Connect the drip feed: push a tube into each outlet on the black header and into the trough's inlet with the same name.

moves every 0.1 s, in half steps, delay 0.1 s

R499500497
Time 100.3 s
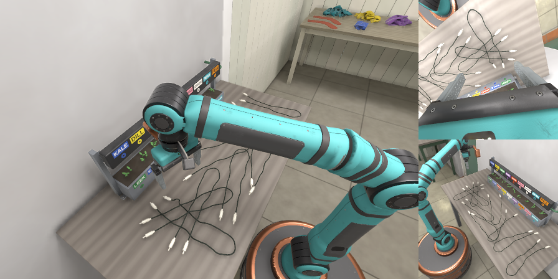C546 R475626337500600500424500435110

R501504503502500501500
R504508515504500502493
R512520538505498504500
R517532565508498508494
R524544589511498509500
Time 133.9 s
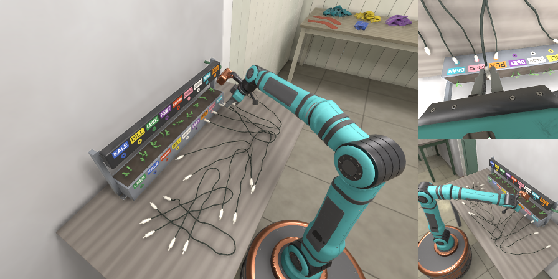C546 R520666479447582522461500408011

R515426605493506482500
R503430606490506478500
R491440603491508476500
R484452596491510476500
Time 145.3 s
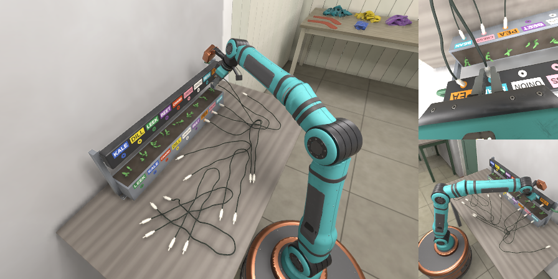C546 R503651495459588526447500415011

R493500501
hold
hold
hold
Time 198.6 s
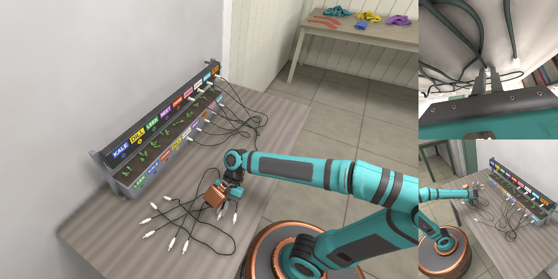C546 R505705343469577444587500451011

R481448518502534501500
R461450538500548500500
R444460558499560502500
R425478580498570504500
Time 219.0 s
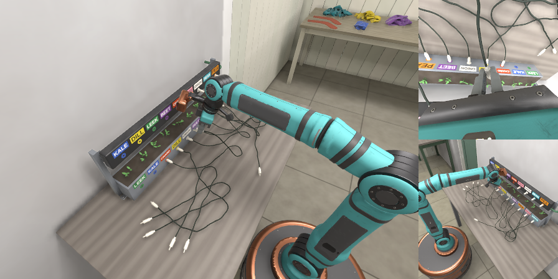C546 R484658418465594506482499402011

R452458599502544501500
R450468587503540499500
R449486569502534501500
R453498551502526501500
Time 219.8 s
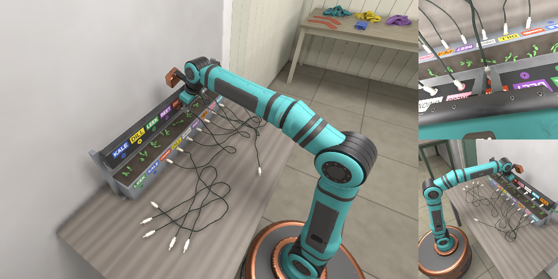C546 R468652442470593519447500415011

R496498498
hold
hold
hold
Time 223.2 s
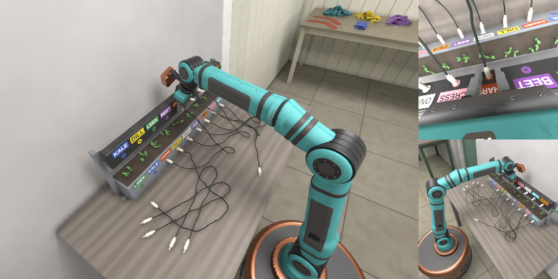C546 R464652444470593519447500415028

R515484487500494500500
R530474476500488500500
R546466466500482500500
R568464456500472500500
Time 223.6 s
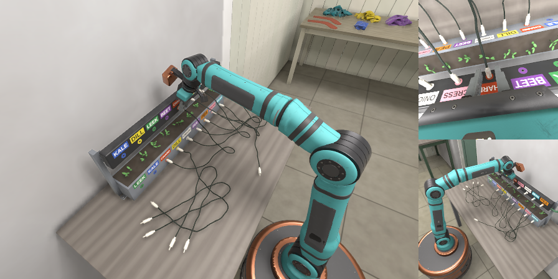C546 R467649442469593518451500413028

R583468447500462500500
R601482440501450498500
R610496435499440497500
R618510432499436497500
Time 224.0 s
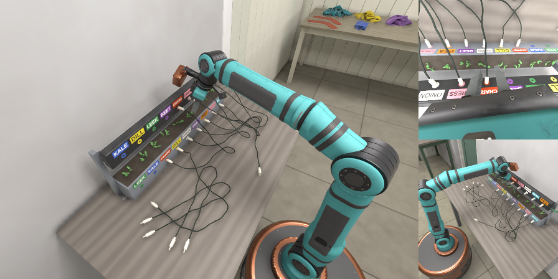C546 R486644432465593508479501402028

R618520432499434497500
R617532434499436497500
R614542435499436497500
R612554436499438497500
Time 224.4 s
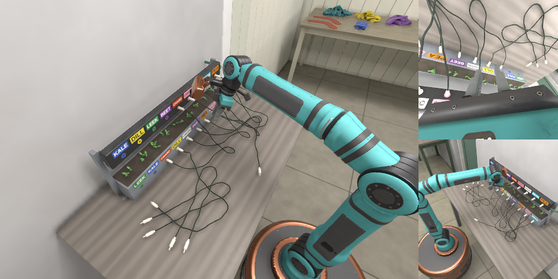C546 R504648422466594496514501401028

R609562437500440496500
R607570440500444496500
R604574443500446496500
R600580446499446497500
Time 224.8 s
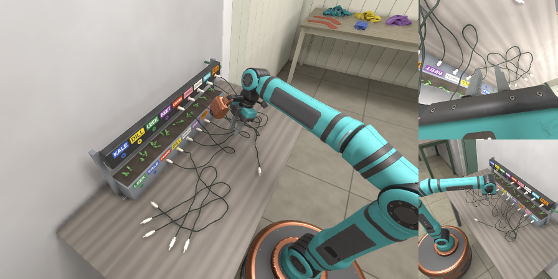C546 R524659411471594484549501413028

R597584449502448496500
R594590450502450496500
R591594453502452496500
R580594457499452497500
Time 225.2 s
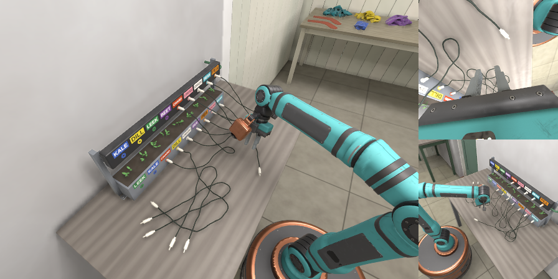C546 R543677401479595476577501436028

R568592465499454497500
R549580474501460498500
R531566483502468496500
R517546492501478498500
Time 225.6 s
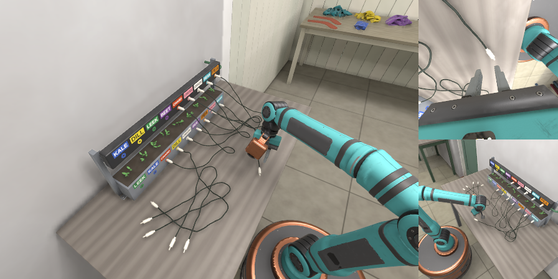C546 R553692396486595471591501458028

R506530496501488498500
hold
R499504497501498498500
hold
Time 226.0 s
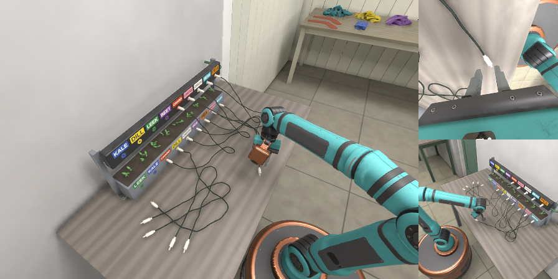C546 R554696396488595471593500463028

hold
R500508496
R500516496497498501500
R499532493495498502500
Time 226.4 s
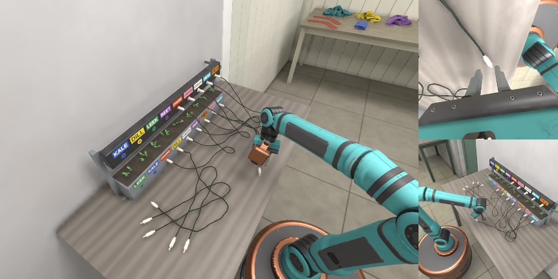C546 R554696396489595471593500463028

R497542492495496502500
R498548490495496502500
R498544490
R499532493
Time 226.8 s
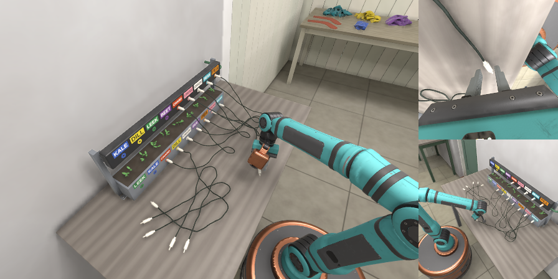C546 R554704395488594467594500466028

R498518495
R500508496
hold
hold
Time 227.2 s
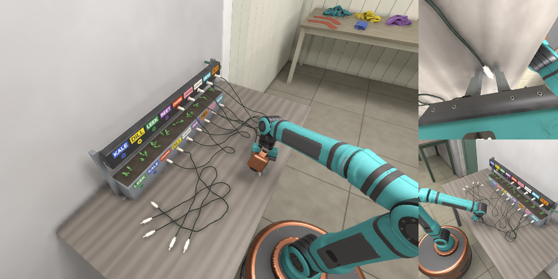C546 R554707394488594467594500466028

R499500497500500500472
hold
hold
hold
hold
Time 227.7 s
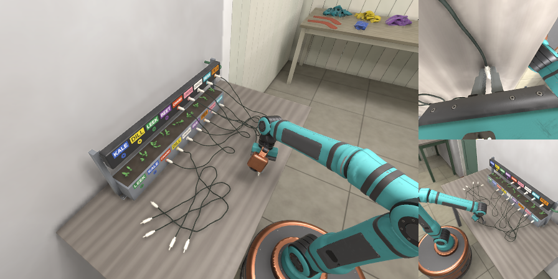C546 R554707394488593467594500466012

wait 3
R501490498500504500500
R499476497500510500500
R491454500500520500500
R479438502500530500500
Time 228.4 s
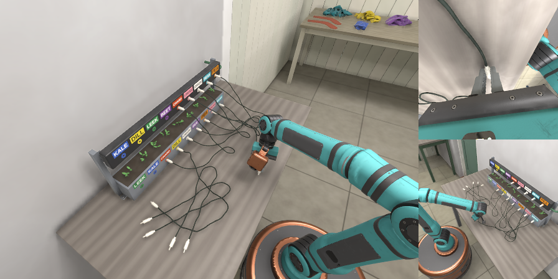C546 R553704395486593467592500461012

R457428509500540500500
R434426515500546500500
R410430521500552500500
R395434525502554501500
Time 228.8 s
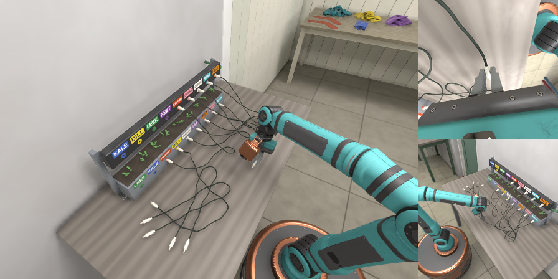C546 R543691397479594472578499437011

R385438528501556503500
R382438529501556503500
R382440529501556503500
R384438530501556503500
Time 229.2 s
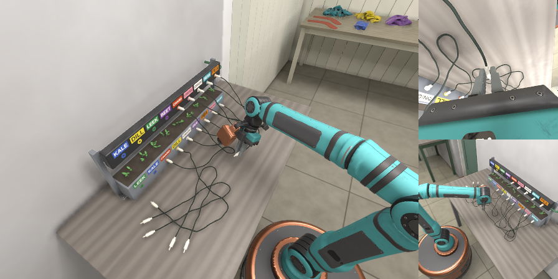C546 R522680403471594481552499414011

R384440530501556503500
R384438530501556503500
R384438530502556501500
R386438530502558501500
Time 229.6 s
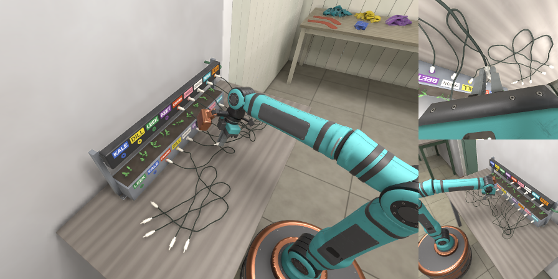C546 R504670408466594491523499403011

R385440532502558501500
R386440530501556503500
R386440530502556501500
R390442530502554501500
